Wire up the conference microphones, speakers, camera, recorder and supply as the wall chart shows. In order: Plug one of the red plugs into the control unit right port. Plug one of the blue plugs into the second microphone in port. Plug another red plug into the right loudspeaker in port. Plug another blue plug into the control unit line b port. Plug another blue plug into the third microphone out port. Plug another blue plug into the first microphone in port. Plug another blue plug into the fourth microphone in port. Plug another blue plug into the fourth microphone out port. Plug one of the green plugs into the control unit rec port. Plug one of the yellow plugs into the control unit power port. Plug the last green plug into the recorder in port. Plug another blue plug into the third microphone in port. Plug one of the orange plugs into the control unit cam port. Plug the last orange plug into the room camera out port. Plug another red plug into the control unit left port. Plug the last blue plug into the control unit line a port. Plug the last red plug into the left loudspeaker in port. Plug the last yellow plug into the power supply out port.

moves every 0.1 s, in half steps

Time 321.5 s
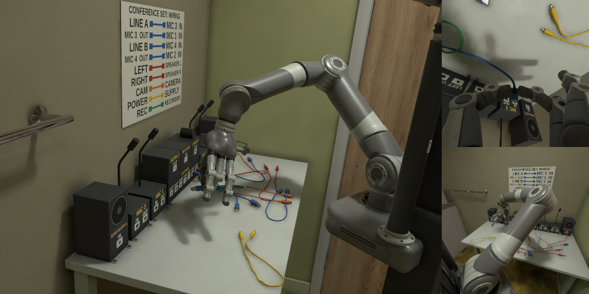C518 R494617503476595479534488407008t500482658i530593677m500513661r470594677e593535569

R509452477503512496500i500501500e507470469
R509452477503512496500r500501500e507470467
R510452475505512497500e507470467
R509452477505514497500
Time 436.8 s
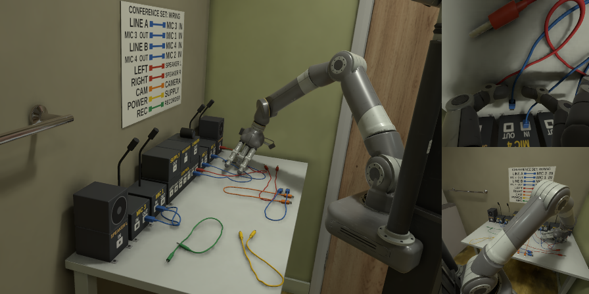C518 R531648637469595503465492407021t500477658i530625656m500521660r470625657e608530572

R500498500
R500492500
R500484500
R498478502
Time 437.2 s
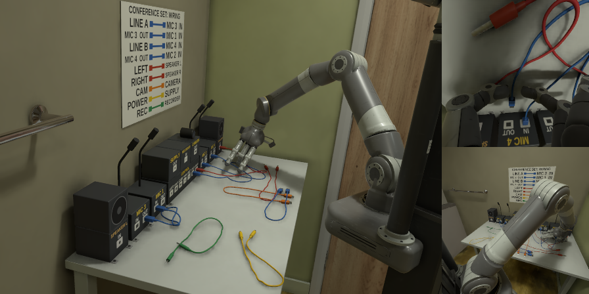C518 R530645637469595504465492407020t500477658i530625657m500520660r470625657e608530571

R491472505502502500500
R482466510504506501500
R473460516506510501500
R468458522506512501500
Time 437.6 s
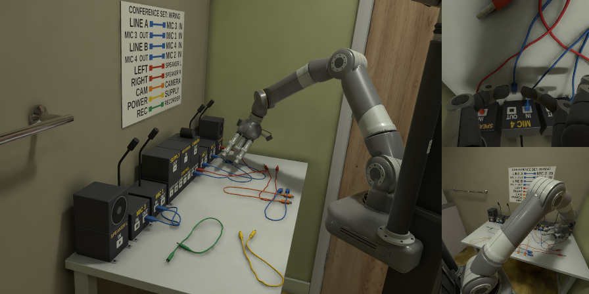C518 R526637640468595508460495409020t500477658i530625657m500520660r470625657e607528568

R468460522506512499500
R473468518506510499500
R482480511506506501500
R493492505
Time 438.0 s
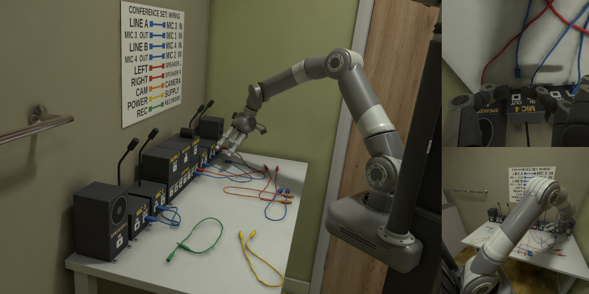C518 R521632644469594514454498411020t500477658i530625657m500520660r470625657e603528566

hold
R500498500500502500500
R500500500
hold
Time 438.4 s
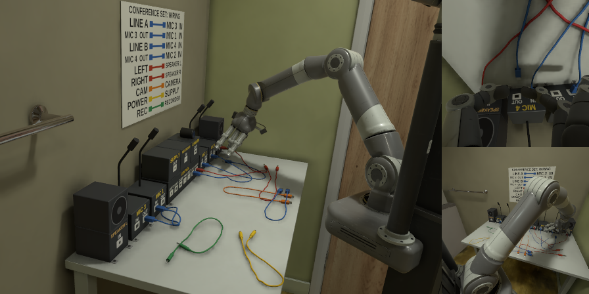C518 R521631644470594514453498412020t500477658i530625657m500520660r470625657e602528566

R500502500500498500500
R498504500500496500500
R498510498500494500500
R497522495500488500500
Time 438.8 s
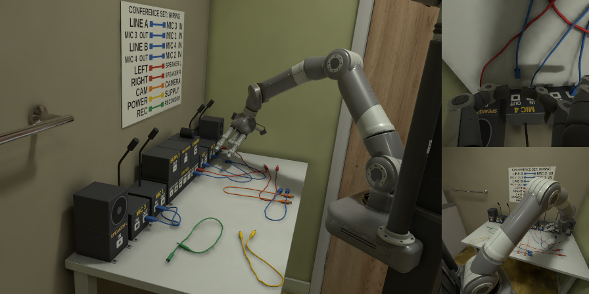C518 R520633643469594513457499410020t500477658i530625657m500520660r470625657e602528567

R497532495500484502500
R497542495500482502500
R497544493500484500500
R497542495500490500500e494516515
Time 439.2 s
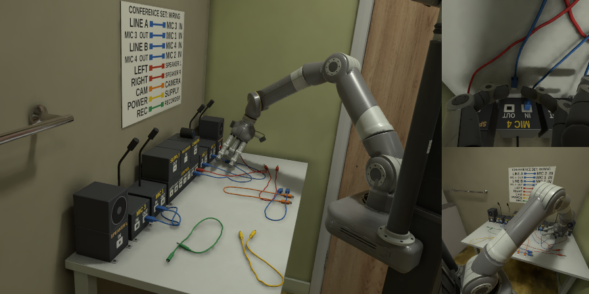C518 R520642642467594509468498405020t500477658i530625657m500520660r470625657e603532571

R498536498500494502500e492512511
R500528500e497510510
R502522500
R502516500
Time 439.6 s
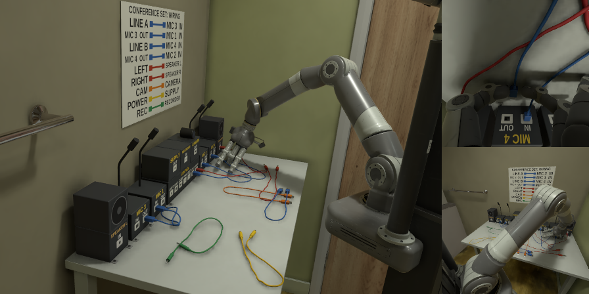C518 R519648642466594508470498405020t500477658i530625657m500520660r470625657e602535574

R500510500
R500506500i500499501
Ri500499501
R500504498502500498500
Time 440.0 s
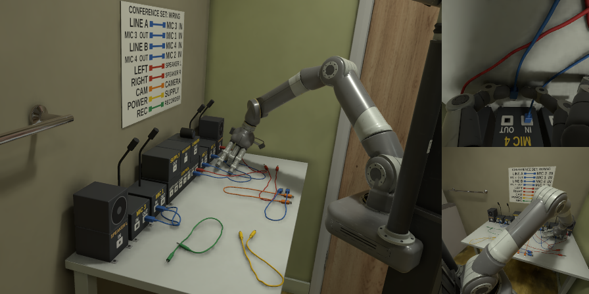C518 R519649642466594508470497405020t500477658i530626656m500520660r470625657e602535574

hold
hold
hold
Rt500505500m500495500
hold
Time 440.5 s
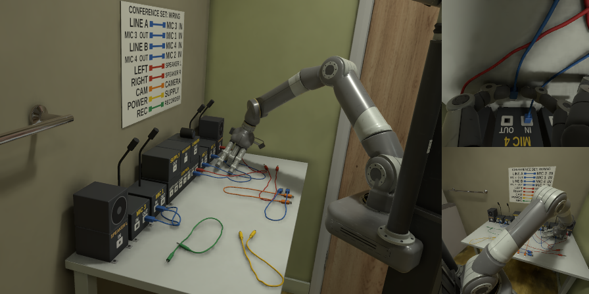C518 R519649642467594508470497405017t500479658i530626656m500518660r470625657e602535574

Rm500495500
Rt500500501m500495500
Rt500501499m500496498r500499501
Rt500504498i500495504m500492496r500496504
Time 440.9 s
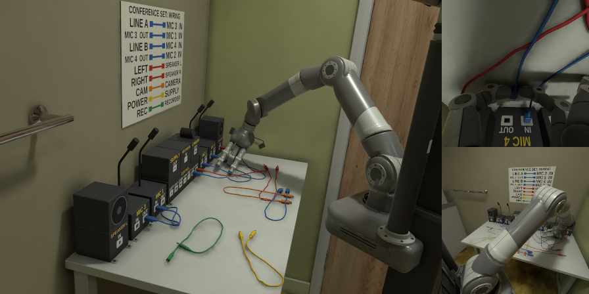C518 R519649642467594508470497405012t500481658i530626656m500516661r470624657e602535574

Rt500507496i500491508m500488493r500492507
Rm500489494r500491508
Rt500506497i500493506r500492507
Ri500490508r500491507
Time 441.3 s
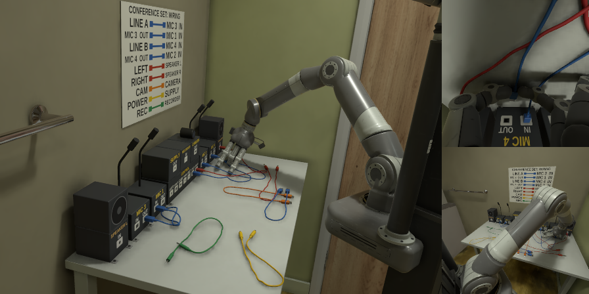C518 R519649642467594507470497405010t500481657i530623658m500515660r470615665e602535574

Ri500489509r500493505
Ri500488510r500495504
Rt500506497i500487510m500489495
hold
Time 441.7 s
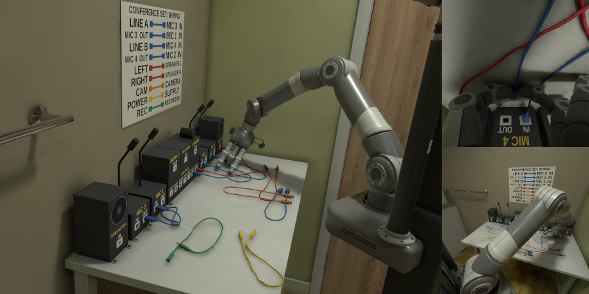C518 R519648641467594506470496405010t500481657i530621660m500515660r470608670e602535574

Ri500490508
Rt500507497i500491507r500499500
hold
R501504504i500489509r500498501
R501500504i500488510r500495503
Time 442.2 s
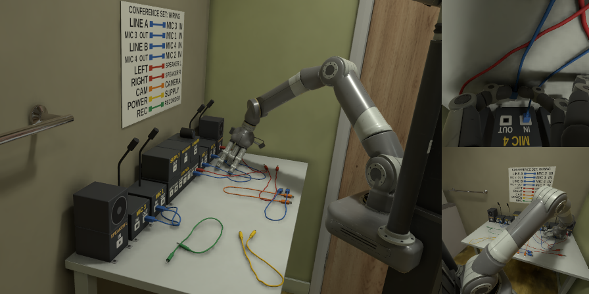C518 R519648641467594506470496405010t500482658i530621661m500515660r470607671e602535575

R501494506r500494504
R501486504504498501500
R504478503498496502500
R506472501491496503500i500495504r500501499
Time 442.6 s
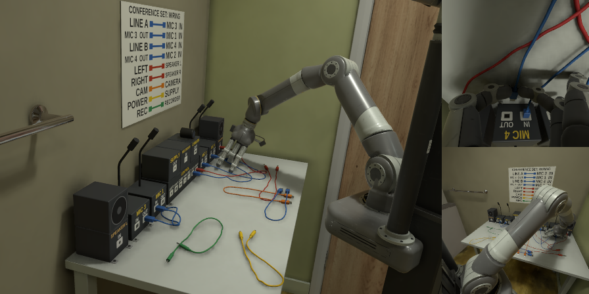C518 R520645642466594505472495404010t500482658i530609669m500515660r470601674e603535574

R506466499487494506500t500505498m500492496
R506470499485494506500t500503499m500495498
R504480499489496504500t500504498m500493497r500499500
R500490498i500499500m500492496r500497501
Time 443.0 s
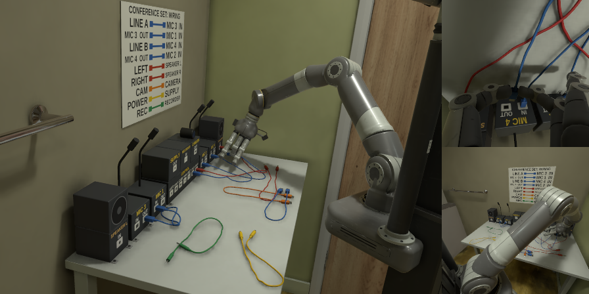C518 R521639641462593495476485404010t500481658i530608670m500515660r470602673e607536577

R500496498498498500500t500503498m500494497
Rr500498501
Ri500497502
Ri500496502
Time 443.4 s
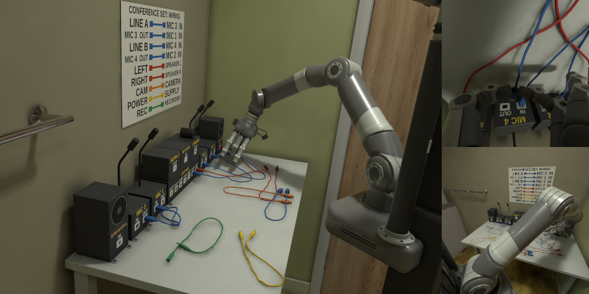C518 R521639641463593493476484404011t500481658i530606671m500515660r470599674e607536577

R500500502t500505498m500492496r500501499
R497500504t500506497m500490494r500499500
R493500507504498501500i500496502r500498501
R486504514506496503500i500495502m500490495r500497501
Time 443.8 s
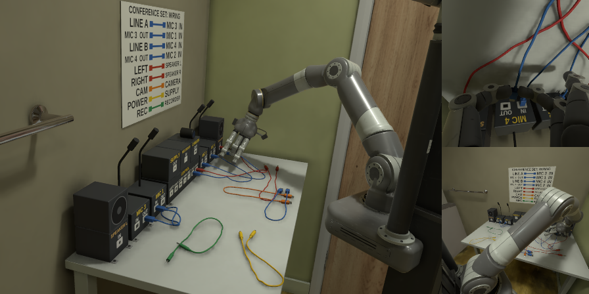C518 R520639642463593494477485404010t500481658i530602673m500514660r470598674e606537578

R479506519508494503500r500497501
R475510520510494501500t500506497i500496502r500497501
R471508520512496502500
R473510518512496502500
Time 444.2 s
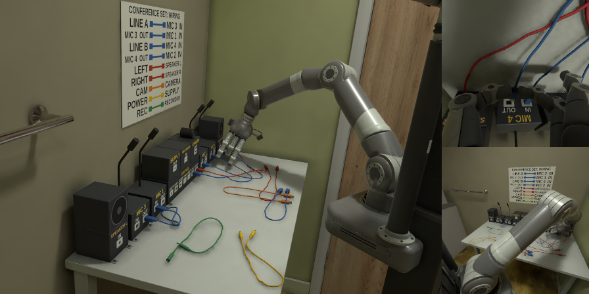C518 R515641647461592499481491402010t500481658i530597676m500514660r470595676e603540579

R482508513508498501500
R489506506i500498500
R493502503502500500500
R498500502502500500500
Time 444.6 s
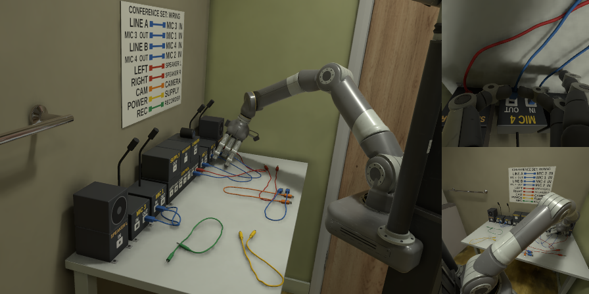C518 R512642649461592502483495402010t500481658i530594676m500514660r470595676e601542580

R500500500
hold
hold
R498500500500502502500
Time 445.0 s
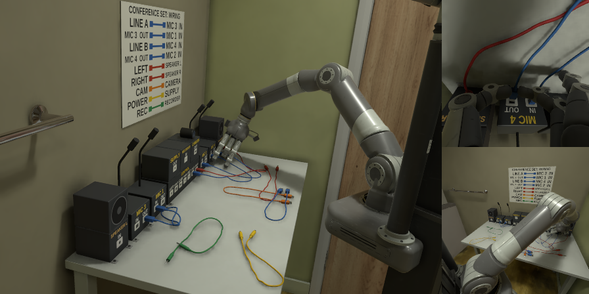C518 R512642649461592503482495402010t500481658i530594676m500514660r470595676e602542580

R494500501
R490500502500502502500
R488500502500504502500
R490500502
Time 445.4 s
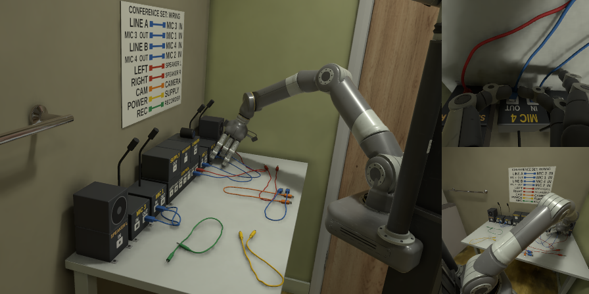C518 R509642649459591503480495402010t500481658i530594676m500514660r470595676e601542580

R491500503
Rt500507497m500489494
R492500501t500508496m500487493
Rt500509496m500485492
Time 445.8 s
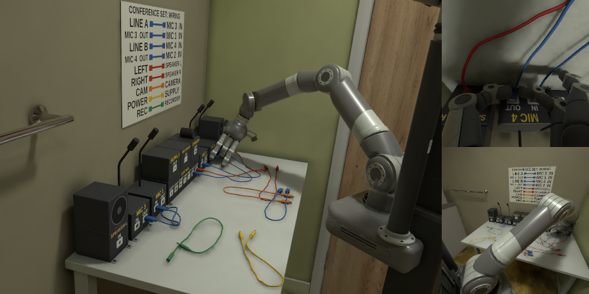C518 R509642650459591504480495402010t500482657i530594676m500515660r470595676e600543580

Rt500510495m500482491
Rt500512494m500481489
Rt500513493m500479487
R492500501t500515492i500501500m500476485
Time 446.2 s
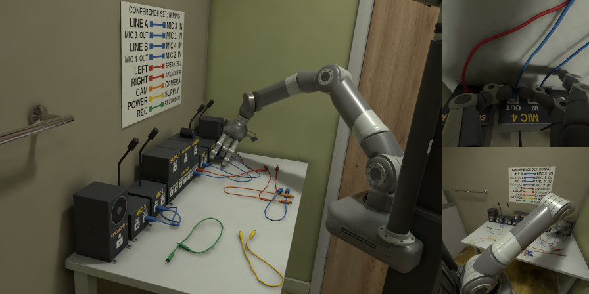C518 R509642650459591504479495402010t500482657i530594676m500515660r470595676e600543580

R490500501t500519489m500470480
R488500502500496502500t500519488m500469478
R479500503500492502500
R473500502500492500500
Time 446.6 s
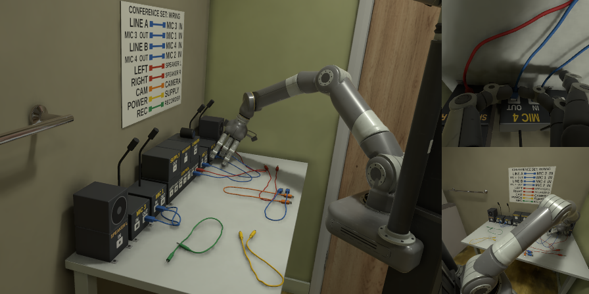C518 R509642651459591502482494402010t500483657i530595676m500515659r470595676e601544581

R469500502500492500500m500469479
R472502500
R484502498
hold
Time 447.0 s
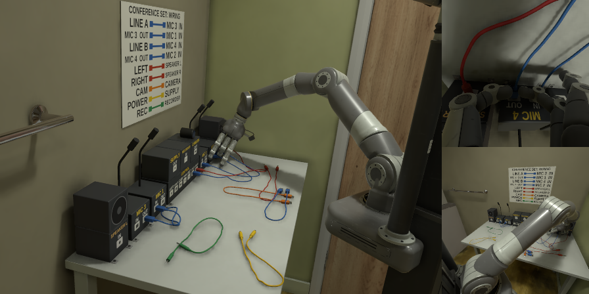C518 R506642651459591502484495401010t500483657i530595676m500515660r470595676e599546582

hold
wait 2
R492500499t500510495m500482491
R494500499t500500501m500499500
R500500498500500500500t500498500m500501500
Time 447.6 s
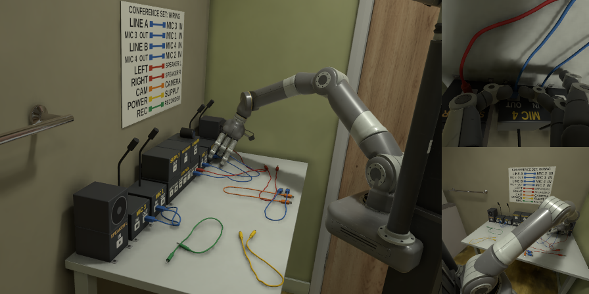C518 R506642651458591502485495401011t500482657i530595676m500516661r470594676e599546582

R507502497498502498500t500497500m500502500
R509502493495504495500
R509502493493506491500
R507502493493506491500
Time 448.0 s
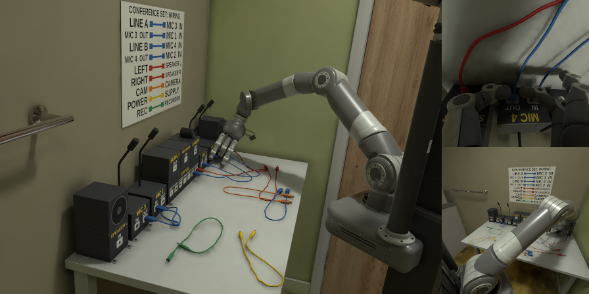C518 R508642649462593500481492402015t500479657i530595676m500517660r470594676e598546582

R503502494495504493500i500512494m500501500r500513494
R502500498496502497500i500514493r500514493
Ri500517490r500519489
R500500500i500515490r500515490
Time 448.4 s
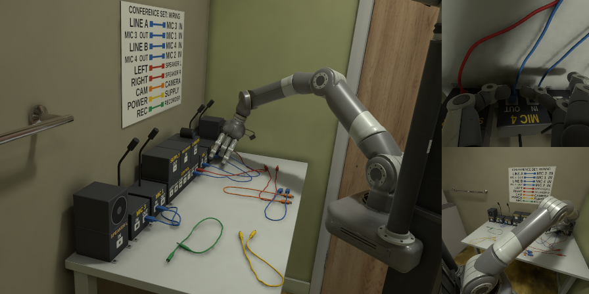C518 R509642649464593498480490403016t500479657i530610668m500518661r470610668e597546581

Ri500514490r500514490
Rt500504501i500513490m500495500r500512491
Rt500505501
Rm500494500
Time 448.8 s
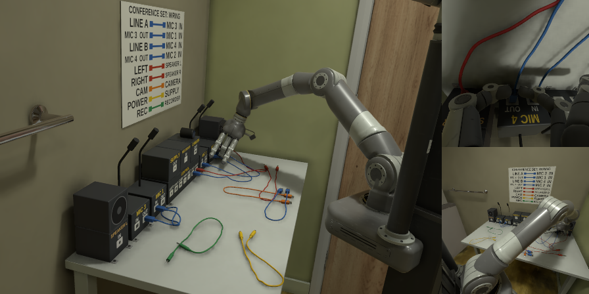C518 R509642649464593498480490403010t500481658i530624658m500515661r470624658e597546582

Rt500499500m500494500
Rm500494499
Rt500498499m500494499
Rt500508496i500497502m500489494r500499501
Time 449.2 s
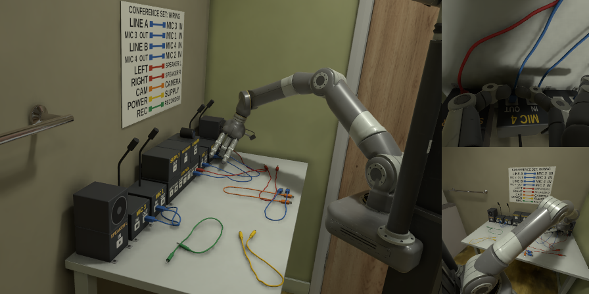C518 R509643649464593498480490403006t500480658i530625657m500509660r470624657e597546582

Rt500517491i500494505m500480485r500495504
Rt500523486i500493506m500472477r500492507
Rt500523486i500492506m500472478r500492507
Ri500492506r500492506
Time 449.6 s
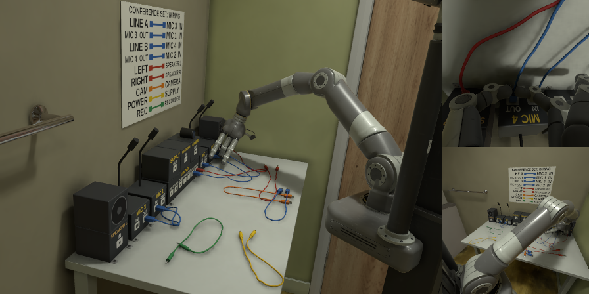C518 R509642649464593499479490403003t500482659i530616664m500509660r470617664e597546581

Rt500523486i500492506m500471478r500492506
Rt500523485i500492505m500470477r500493505
R494500499i500492505r500492505
R488500500i500492505
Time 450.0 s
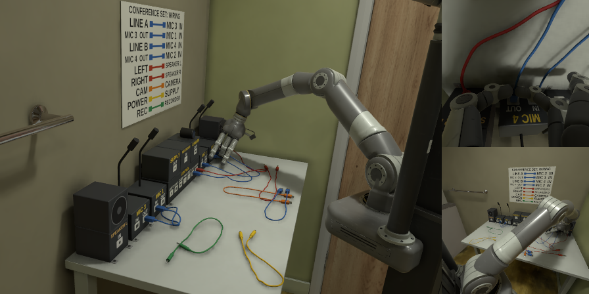C518 R509642650465593499479491403003t500483659i530607670m500509660r470608670e597546581

R480500501i500492505r500495503
R473498502i500492505m500469476r500495503
R469496502
R467496501
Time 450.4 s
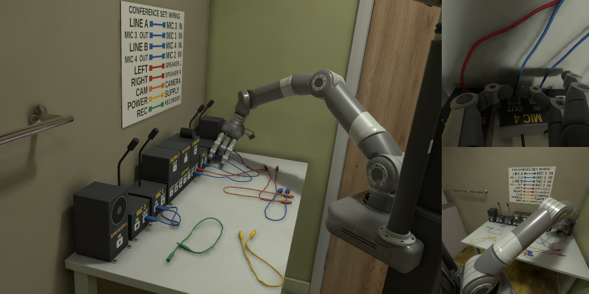C518 R508642650465594498478490403003t500483659i530599675m500510660r470602673e595548582

R467496501
hold
hold
Rt500520487i500502498m500472480r500501499
R471498502t500510493i500512492m500486490r500510493
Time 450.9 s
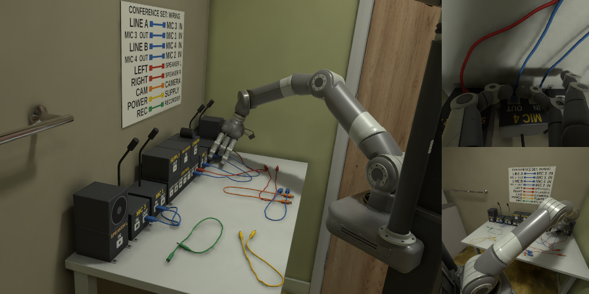C518 R508642650465594498478490403003t500483659i530598675m500510660r470602674e595548582

R476498500t500498498i500520487m500504498r500514491
R482498501500498502500t500494499i500520487m500511500r500516489
R490496501t500493499i500517487m500512501r500515488
R496494499500500500500i500510492m500513503r500511491
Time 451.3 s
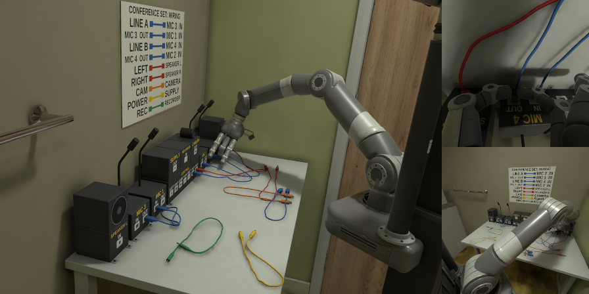C518 R508643650465593498478490403012t500480657i530619662m500514657r470618663e596548582

R501492496t500497501m500512504
R506492499m500505502
R514484502m500499501
R514474498t500501500m500496500
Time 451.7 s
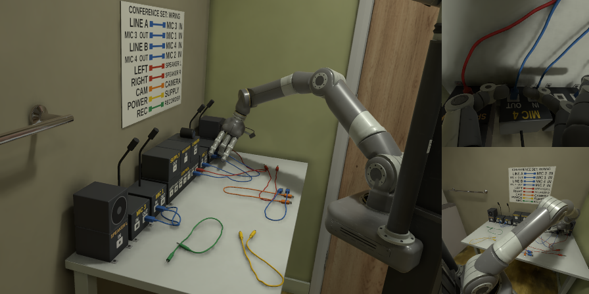C518 R509640650465594498478490403024t500476658i530625657m500524661r470625657e597546581

R512466486500502498500
R512464473
R506466456
R501470439500504498500
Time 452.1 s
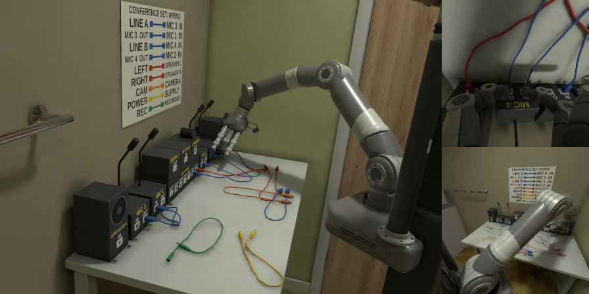C518 R511633644465594499477491403020t500477658i530625657m500521660r470625657e600538576

R496480420500506498500
R490488405500506498500
R487494399499506496500
R485496395499506496500
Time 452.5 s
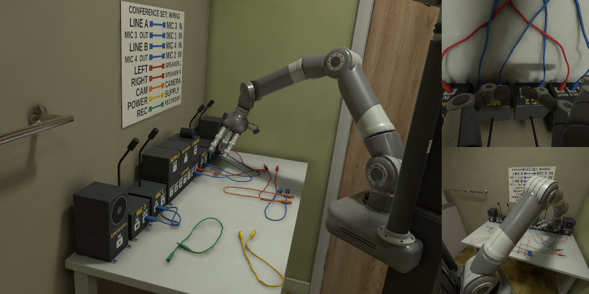C518 R509630624467594501472491404020t500477658i530625657m500521660r470625657e601526564

R484496392499506496500
R484496392501506496500
R484498392501506496500
R484498390499506496500
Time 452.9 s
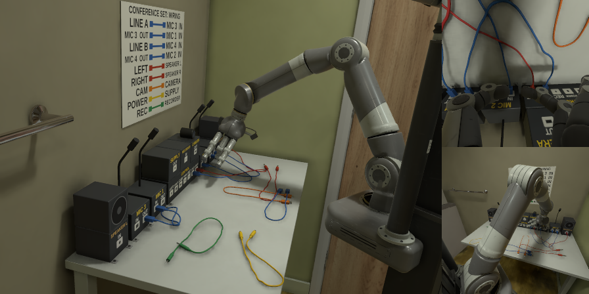C518 R506629600469595504467493406020t500477658i530625657m500521660r470625657e601518550

R484498392499506496500
R484498392499506496500
R484498392499506496500
R485498395500508498500
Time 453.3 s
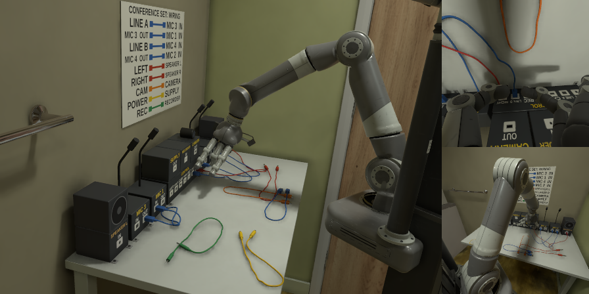C518 R502629576472596505462493408020t500477658i530625657m500521660r470625657e600514538

R485498395500508498500
R484498392499506496500
R482498392499506496500
R484498392499506496500
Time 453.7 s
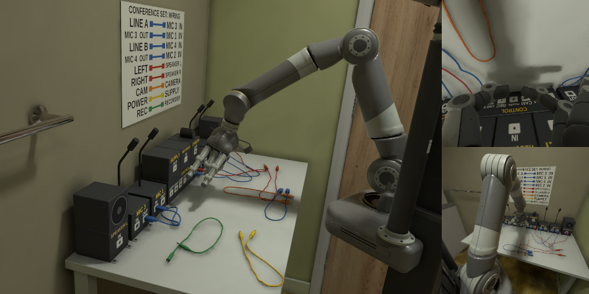C518 R498628552475597506456495410020t500477658i530625657m500521660r470625657e599512528

R486496393499506496500
R484496392500506498500e488500460
R484498392500506498500e484502459
R484498392499506496500
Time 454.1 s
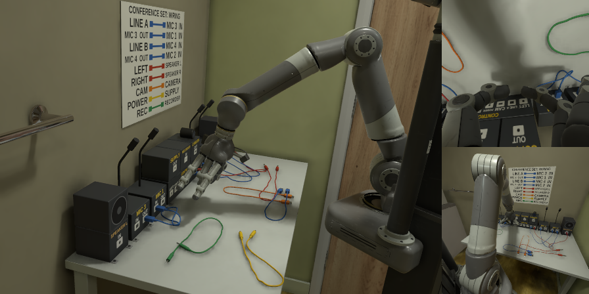C518 R494628528477597508451496413020t500477658i530625657m500521660r470625657e596511520

R483498394499506496500
R483498394498506498500
R484498392498506498500
R486498393500508498500
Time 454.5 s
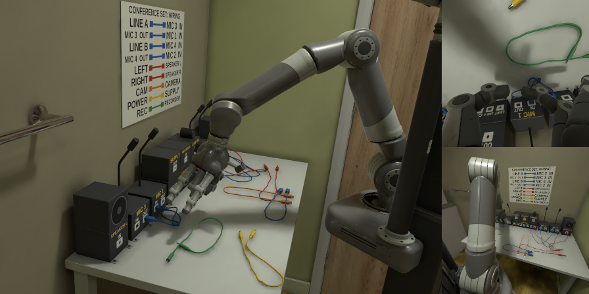C518 R491627504480598508447496415020t500477658i530625657m500521660r470625657e590513513

R486498393501506496500
R486500393499506496500
R485502401498506498500
R485506409498506498500
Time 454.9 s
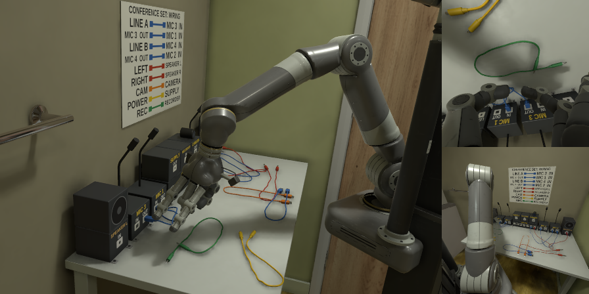C518 R487627481484598509442498419020t500477658i530625657m500521660r470625657e583517505

R489510424
R490514442498502500500
R495514463500502500500
R497514479
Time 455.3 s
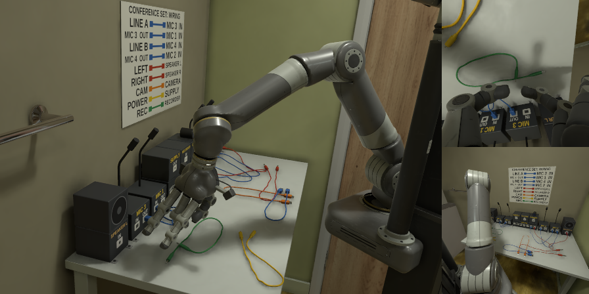C518 R485630467485598510440499420020t500477658i530625657m500521660r470625657e577522499

R498510490
R500504498
hold
hold
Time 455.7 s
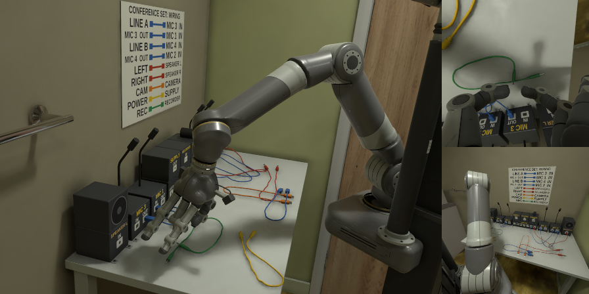C518 R485632466485598510440499420020t500477658i530625657m500521660r470625657e576522499

R500500500
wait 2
R500502500
R500508500
R500518500498500500500
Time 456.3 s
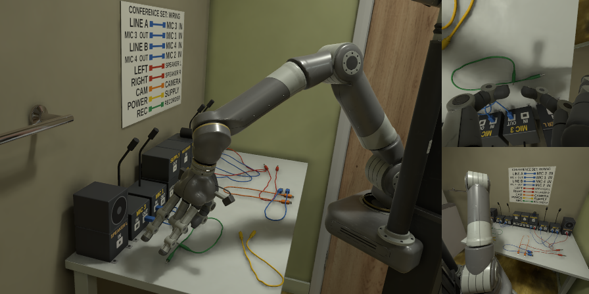C518 R485633466485598509440498420020t500477658i530625657m500521660r470625657e576523499

R502528500
R502538502500498500500
R502544500500498500500
R502542500
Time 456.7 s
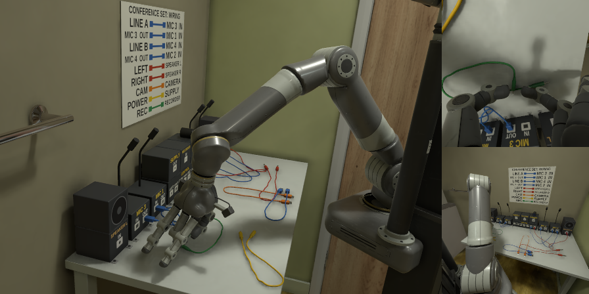C518 R485642466485599509441498420020t500477658i530625657m500521660r470625657e573525498

R500538500
R500530500
R500524500
R502518500
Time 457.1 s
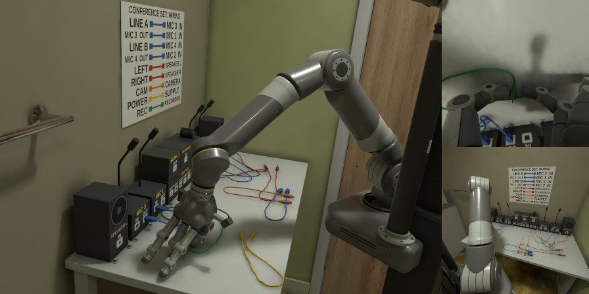C518 R485648466485599509441498420020t500477658i530625657m500521660r470625657e570527498

R502514500
R500506500
hold
R500504500
hold
Rt500499501
hold
Rt500502501m500496500
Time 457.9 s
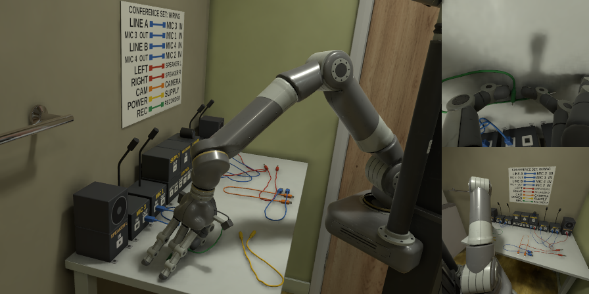C518 R485649466485598509441498420019t500478657i530625657m500520660r470625657e569528498

Rt500504500m500495500
hold
Rt500503500m500495500
Rt500503501m500496501
